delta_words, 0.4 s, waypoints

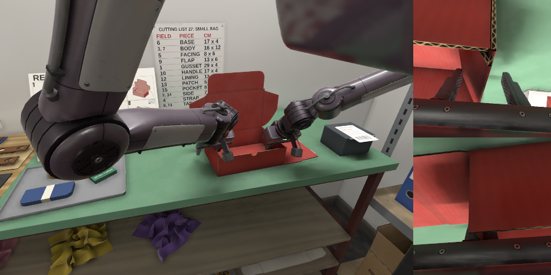R 227 416 689, -16 82 55, -96 -1 -27, 3. L 5 394 634, -16 82 55, -96 0 -29, 62. Base. Camera 434, 0 48 88, 100 0 0

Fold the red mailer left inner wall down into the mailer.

R right 2 down 11 near 4 tipaway 0 close 3 L down 1 tipaway 0 close 40 B500500500
